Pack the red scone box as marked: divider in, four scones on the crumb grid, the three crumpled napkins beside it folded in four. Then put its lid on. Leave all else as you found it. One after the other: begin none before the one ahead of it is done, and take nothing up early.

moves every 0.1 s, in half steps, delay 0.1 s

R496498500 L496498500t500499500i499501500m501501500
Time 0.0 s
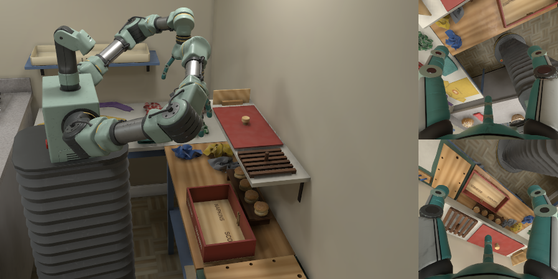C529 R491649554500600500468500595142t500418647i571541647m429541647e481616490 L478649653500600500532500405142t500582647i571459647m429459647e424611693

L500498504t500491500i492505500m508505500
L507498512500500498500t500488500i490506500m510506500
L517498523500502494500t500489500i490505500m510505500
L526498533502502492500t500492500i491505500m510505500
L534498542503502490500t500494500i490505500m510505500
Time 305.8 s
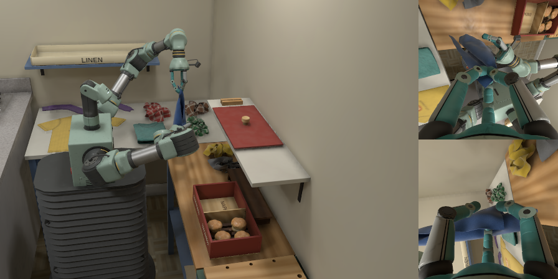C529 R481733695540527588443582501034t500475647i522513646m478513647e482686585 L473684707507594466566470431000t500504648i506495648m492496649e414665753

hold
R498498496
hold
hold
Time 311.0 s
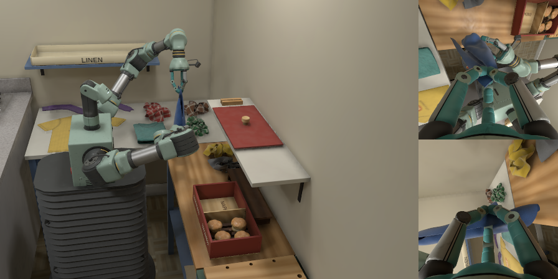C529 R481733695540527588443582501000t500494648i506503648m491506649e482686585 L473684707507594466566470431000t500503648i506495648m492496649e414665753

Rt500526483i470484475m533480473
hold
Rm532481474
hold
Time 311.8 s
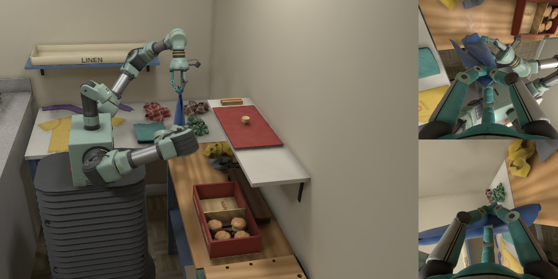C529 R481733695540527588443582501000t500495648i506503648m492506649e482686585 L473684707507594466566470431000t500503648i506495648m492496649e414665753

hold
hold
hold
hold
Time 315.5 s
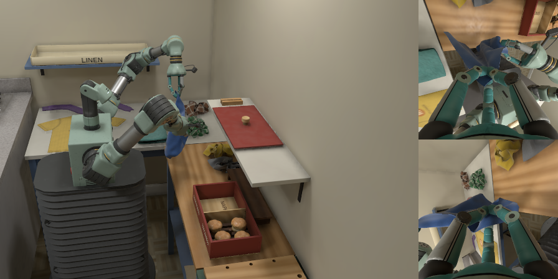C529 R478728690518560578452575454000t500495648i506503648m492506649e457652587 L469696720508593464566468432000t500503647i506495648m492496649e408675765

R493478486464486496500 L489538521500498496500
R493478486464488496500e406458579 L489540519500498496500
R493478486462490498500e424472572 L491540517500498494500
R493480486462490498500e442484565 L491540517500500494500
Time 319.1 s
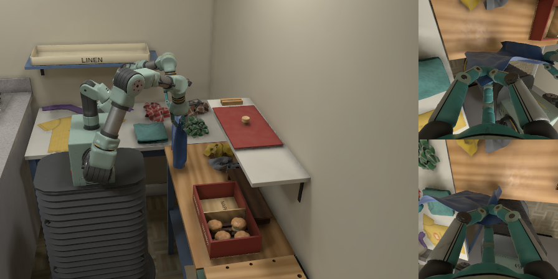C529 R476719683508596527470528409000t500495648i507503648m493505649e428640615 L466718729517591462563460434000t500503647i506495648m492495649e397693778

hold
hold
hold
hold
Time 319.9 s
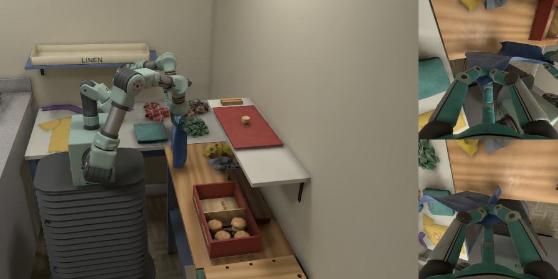C529 R476719683508596527470528409000t500495648i507503648m493505649e428640615 L466718729517591462563460434000t500503647i506495648m492495649e397693778

hold
hold
hold
hold
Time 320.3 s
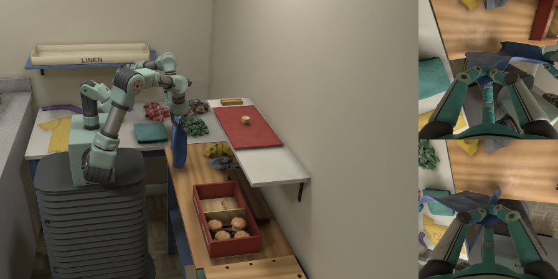C529 R476719683508596527470528409000t500495648i507503648m493505649e428640615 L466718729517591462563460434000t500503647i506495648m492495649e397693778

hold
hold
hold
hold
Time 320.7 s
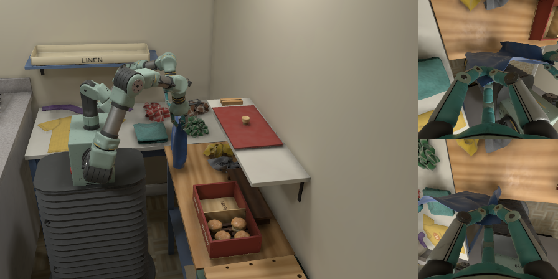C529 R476719683508596527470528409000t500495648i507503648m493505649e428640615 L466718729517591462563460434000t500503647i506495648m492495649e397693778

hold
hold
R493496490 L491498490
R487498483e507496484 L485498485
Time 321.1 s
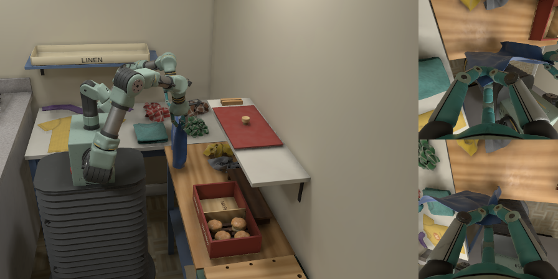C529 R476719683508596527470528409000t500495648i507503648m493505649e428640615 L466718729517591462563460434000t500503647i506495648m492495649e397693778

R476496471500500502500e510494465 L475496475
R470498462498500504500e513492453 L468496468500500502500
R465496452498500506500e513492445 L462496460
R463498448498498506500e513492441 L459498454
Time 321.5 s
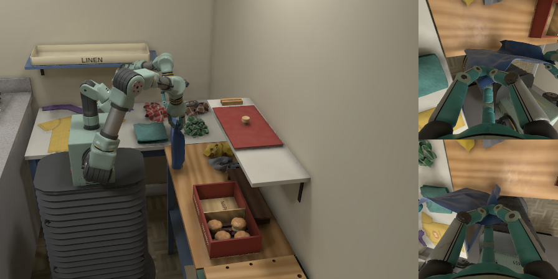C529 R472719679507596526470527408000t500495648i507503648m493505649e428639610 L462719726517591462564461434000t500503647i506495648m492495649e396693779

R463498444498498506500e512494437 L457498450
R463498442498498506500e514496435 L459498448500500502500
R465500442e514498435 L461500446
R469504442498500504500e514500437 L465508446
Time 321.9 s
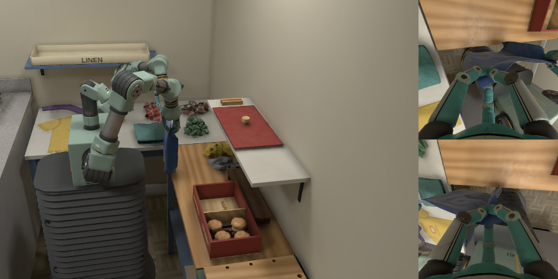C529 R466719670503597525470525408000t500495648i507503648m493505649e430637599 L455719718516591462564461434000t500503647i506495648m492495649e394693779

R471514444e515504443 L471518448502500500500
R475524445496500500500e517506449 L475528451
R477534449e519510455 L477536455502500500500
R481542453496500498500e524512461 L480542457502500500500e510502497
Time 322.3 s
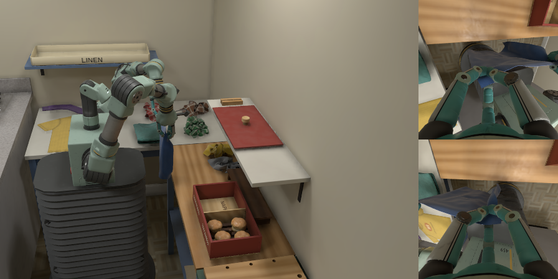C529 R460722659503597524470524408000t500495648i507503648m493505649e432637586 L449723708516592463564462433000t500503647i506495648m492495649e396692779

R484546457e528514466 L484546461
R486550461498500498500e531516474 L490550465504500500500
R492554464498500496500e533516482 L494552470504500498500
R498558470498500496500e536518492 L501556476
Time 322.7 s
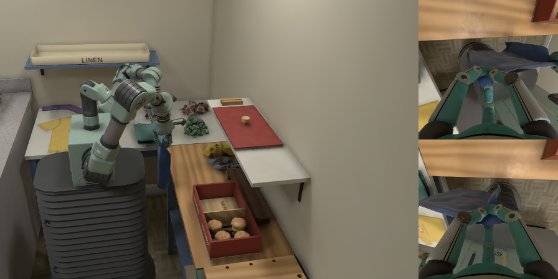C529 R458731652504597523470523407000t500495648i507503648m493505649e436640580 L447732702516592465564463433000t500503647i506495648m492495649e398693778

R503558476498502496500e538518502 L503556480504500496500
R505560480498502496500e539518510 L505558484504500496500
R507560484498502494500e539520516 L505558486504500496500
R507562488498500494500e537520522 L505558488504498496500
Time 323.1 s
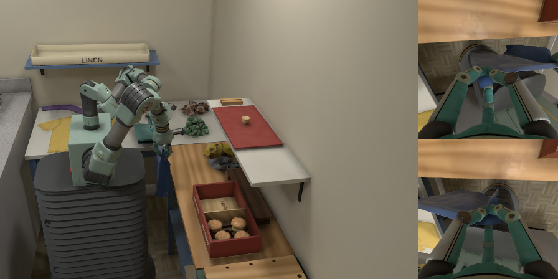C529 R459741649506598521470522407000t500495648i507503648m493505649e441642580 L448741700518593467563463432000t500503647i506495648m492495649e400695778

R508556492498500494500e537522524 L508554492504498496500
R506550494e535522524 L508548496
R506538496500500496500e531518518 L506536498502500498500
R504528498e525514515 L504526500502500498500
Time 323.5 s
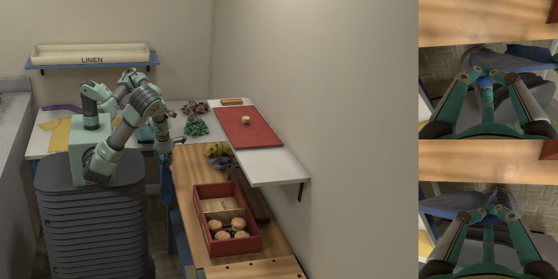C529 R461750648509598520470522407000t500495648i507503648m493505649e447645584 L450751699520593468563463432000t500503647i506495648m492495649e403698778

R502514498500500498500e517510509
L500504498
hold
hold
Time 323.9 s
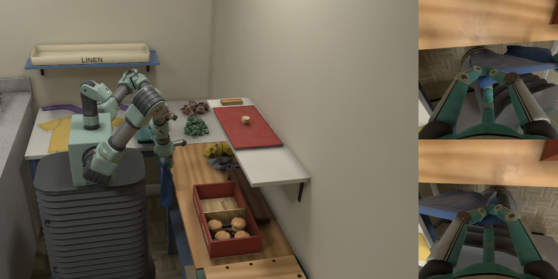C529 R461753648510598520470522407000t500495648i507503648m493505649e450647586 L450754699520593469563463432000t500503647i506495648m492495649e404700778

hold
hold
hold
L500498498
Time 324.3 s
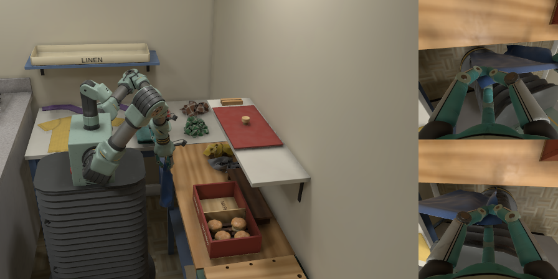C529 R461753648510598520471522407000t500495648i507503648m493505649e450647586 L450754699520593469563463432000t500503647i506495648m492495649e404700778

R498498498500504500500 L502500500
R500500498502510502500e510508497 L506502502502500498500
R500500498502518502500e516512493 L512504503
R502500500504524504500e523518487 L516506507502498496500
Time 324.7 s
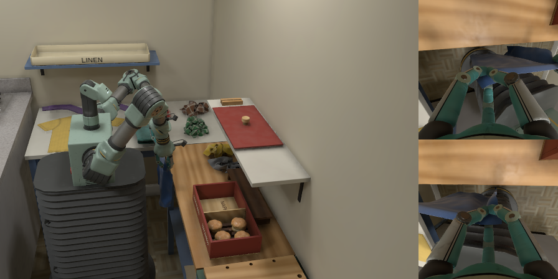C529 R461753648510598520467522408000t500495648i507503648m493505649e449647586 L451754699521593469563463431000t500503647i506495648m492495649e404700778

R506502500504530504500e526520491 L521508509
R508502502504532506500e527522490 L521508513502498496500
R510504503504536506500e528522494 L521506517502500494500
R512506505504534506500e522518501 L521506519502500494500
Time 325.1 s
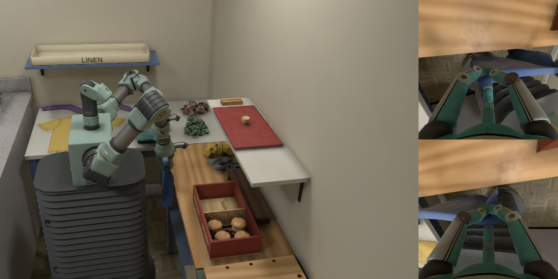C529 R463754649511597520449523417000t500495648i507503648m493505649e454650584 L455756702523593470562462432000t500503647i505495648m492496649e405701779

R517508509504530502500e519514511 L519506521502498494500
R521508515504522500500e517514515 L519506521502498494500
R523508521504516496500e521518517 L519504519502498494500
R525508523504510494500e521518521 L521504517502500494500
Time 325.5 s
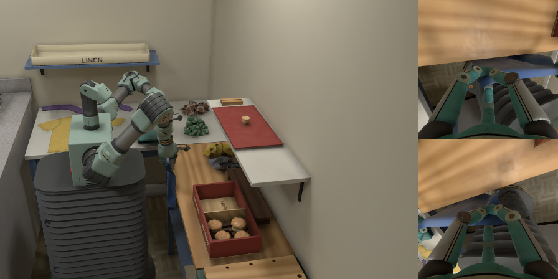C529 R466756651513597521437524426000t500495648i506503648m492505649e456652585 L459757705526592471562461432000t500503647i505495648m492496649e403703779

R527508522504508494500e517514525 L525502515502498494500
R529506522502504494500 L529504512502498494500
R531508518502500494500 L529504508502498494500
R533506514500494492500 L526504507502500494500
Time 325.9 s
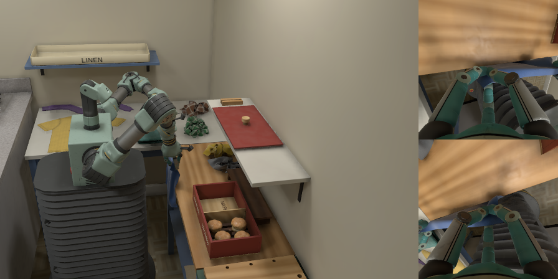C529 R471757655517596521435527429000t500495648i507502648m492505649e459654589 L463758708530591471561459432000t500503647i505495648m492496649e403704780

R537506512499490490500 L528502506502500494500
R537506512499488490500 L528502506
R537506510499486490500e520522505 L528502506502500496500
R537506510499486490500e528528496 L526504507502498496500
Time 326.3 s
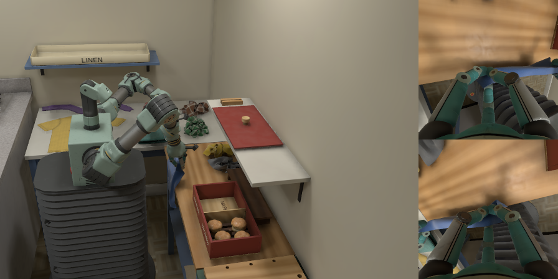C529 R478759658521595522441530425000t500495648i507503648m492505649e461656592 L469759709532590472560458432000t500503647i505495648m492496649e404705779

R535504508499488490500e526528495 L524502505502498494500
R530502506500490492500e520520501 L522502505
R522500505500492494500 L518500503
R516500501500494496500 L512498501
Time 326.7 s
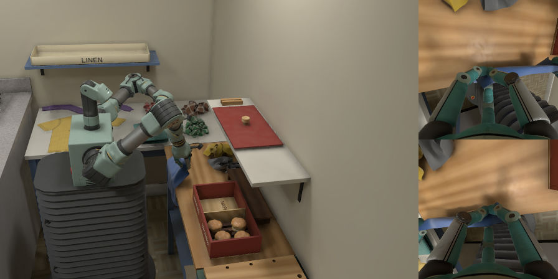C529 R484760660524594523448532421000t500495648i507503648m493505649e464660591 L473760711535590473559457432000t500503647i505495648m492496649e406705779

R508500500 L506498500500500498500
R504500498500498498500 L502498498
R500498498
hold
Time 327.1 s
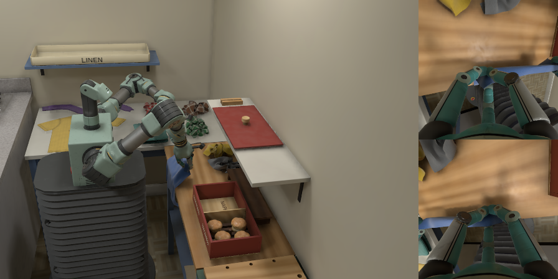C529 R486760660525594523450533420000t500495648i507503648m493505649e465660592 L475760711535589473559456432000t500503647i505494648m492496649e407705779

Lm532518474
hold
hold
R504498498500498498500 L504496500
R512498499500496496500e514516493 L512498499502500498500
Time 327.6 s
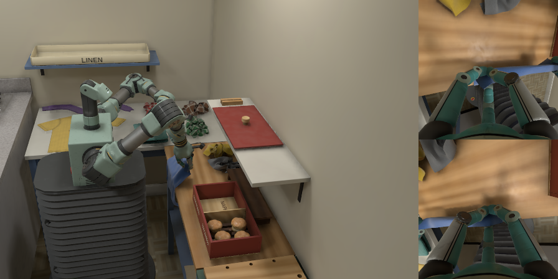C529 R486760660525594523450533420000t500495648i507503648m493505649e465660592 L475760711535589473559456432000t500503647i505494648m491496649e407706779

R522498501500494494500e521526489 L524498501
R532498502500492494500 L532498502502500496500
R540498504498490492500 L540498504502498494500
R544498505497488490500 L542498506502498492500
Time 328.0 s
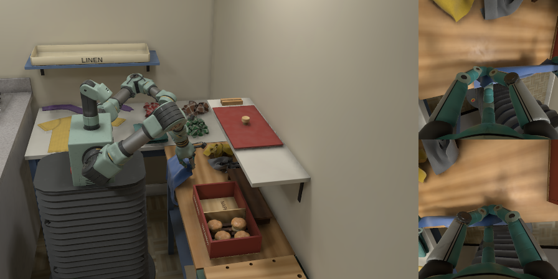C529 R489760660526594523453533418000t500495648i507503648m493506649e468663590 L478760711536589473558456432000t500503647i505494648m491496649e409705778

R544500507497488488500e518522501 L544498505502498492500
R544498507497488488500e526532495 L546496507502498492500
R546498505499488490500e524530493 L546496505502498492500
R546498505499488490500e518524499 L548498505502498492500
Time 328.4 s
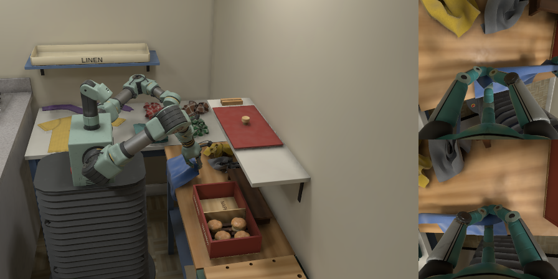C529 R497760662530592523461534414000t500495648i507503648m493506649e470666590 L486761713540588474557454432000t500503647i505494648m491496649e412706777

R546498505499490490500e512518505 L546498505502500492500
R546498507499492488500e516524503 L544498507501498490500
R546498507499494488500e522532499 L544496507503498490500
R546498505499496488500e520530499 L546498507503498490500
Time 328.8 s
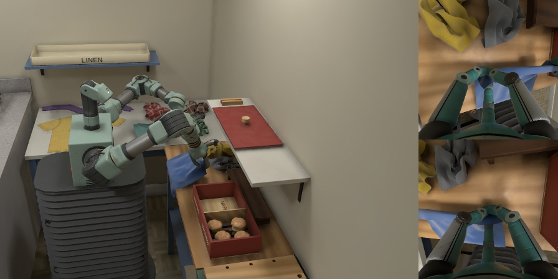C529 R506761663534591525469536412000t500495648i507503648m493506649e473670590 L495761714544586475555452432000t500502647i505494648m491496649e416707775

R546498505499496488500 L546498505503498490500
R546496505501496488500 L546498507501498490500
R541498508499494488500 L541496508501498490500
R536498506499496490500 L536496506502498492500
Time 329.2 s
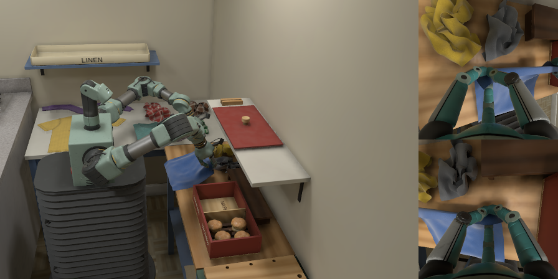C529 R514761665539588525474537411000t500495648i507503648m493506649e475674590 L503761715549584477554450432000t500502647i505494648m491496649e419707773

R528498504500496492500 L528496504502500494500
R520496503502498494500 L520496503502500494500
L512496499
hold
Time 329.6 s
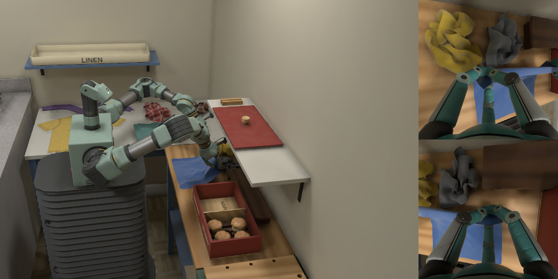C529 R521760666543586526478538410000t500496648i507503648m493506649e476675591 L509761717553582478551448432000t500502647i505494648m491496649e421708772

L500496498
hold
hold
hold
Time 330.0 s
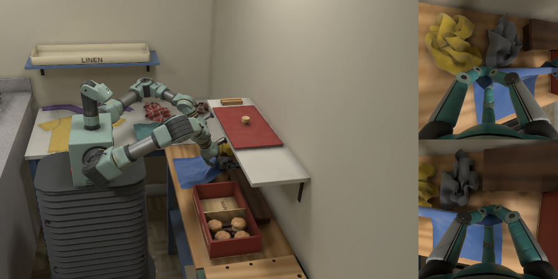C529 R521760666544586526478539410000t500496648i507503648m493506649e476675591 L510760717554581478551448432000t500502647i505494648m491496649e422709772

hold
R494498496 L492496496500500502500
R486498495500500502500 L486496495
R475496491 L476496493500500504500
R467496490498498504500 L467496492
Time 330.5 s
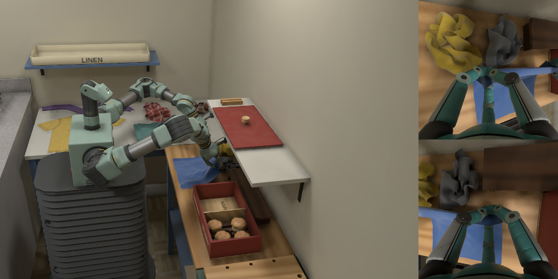C529 R520761666543586526478538410000t500496648i507503648m493506649e476675591 L509760717553582478552448432000t500502647i505494648m491496649e421708772

R461496488498498504500 L459496490498500504500
R457496488 L455496489498500504500e484492507
R455496489500500504500 L453496489498502506500
R455496489498500506500 L453498487500502506500
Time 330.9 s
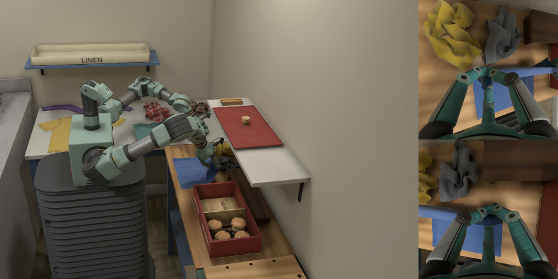C529 R513760664541587526478537410000t500495648i507503648m493506649e475672589 L502760715551583477553449432000t500502647i505494648m491496649e417707774

R455500487498500506500 L453500487500502506500
R455502487498500506500 L455504487
R455508487 L457508488498500504500
R455510489500500504500 L457512488498500504500
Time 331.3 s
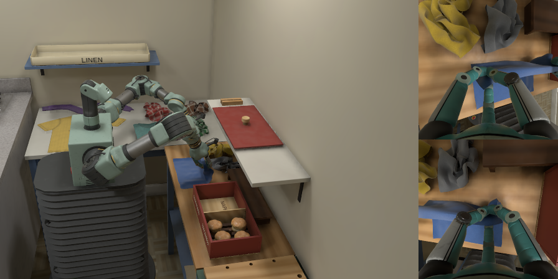C529 R506761663539589525477536410000t500495648i507503648m493506649e474671588 L495761714549584477554450432000t500502647i505494648m491496649e415707775

R457516488e498498502 L457514488498500506500
R459518488498500504500 L457516486
R459520486498498504500 L459520486500502504500
R461522488498498506500 L459522488500502504500
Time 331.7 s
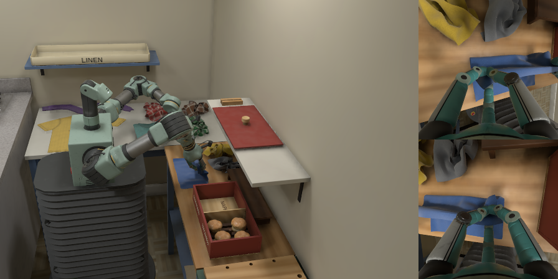C529 R498764661537590525476535409000t500495648i507503648m493506649e473670589 L487764712546585476555451432000t500502647i505494648m491496649e411709777

R463526488 L463524488500502506500
R467530490500500504500 L465526490
R469532490498500504500 L469530490498500504500
R473532491498500504500 L469534492498500504500
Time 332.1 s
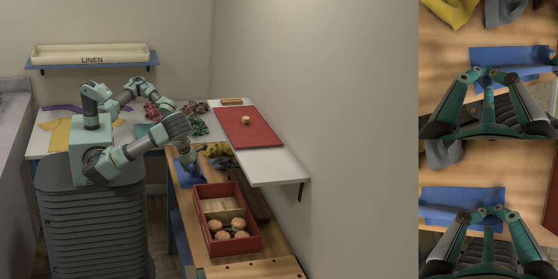C529 R492769659534591525476534409000t500495648i507503648m493506649e475673589 L481768710544586475556452432000t500502647i505494648m491496649e410711778

R478532493498500504500 L476532493
R482530495500500504500 L480530493500502504500
R488524495 L488524495
R490518495 L492518494
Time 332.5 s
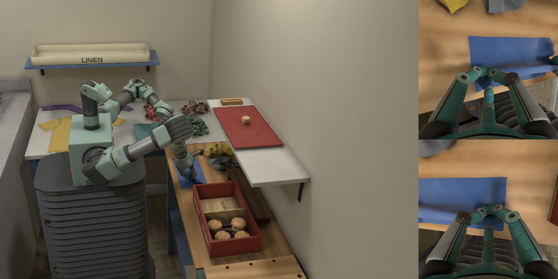C529 R489774659532592524475533409000t500495648i507503648m493506649e476675590 L477774710542587475556453432000t500502647i505494648m491496649e409713779

R496510496
L496502498
hold
R498498498
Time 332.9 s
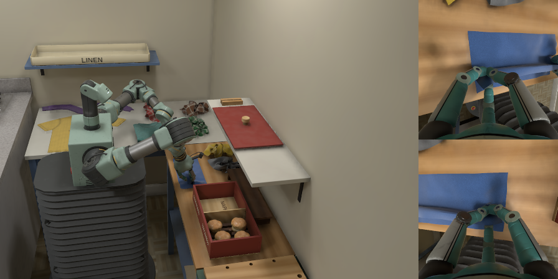C529 R488776658531592524474533409000t500495648i507503648m493506649e477677590 L476776709541587474556453432000t500502647i505494648m491496649e409715779

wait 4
Rt500519487i476487480m526484479 Lt500483488i477517480m527514479
Rt500499496i495498492m507495491 Lt500504497i496506492m508503491
Rt500478499i515510498m485507497 Lt500521500i517493498m487491497
Rt500476500i521514499m479511498 Lt500530501i523489499m481487498
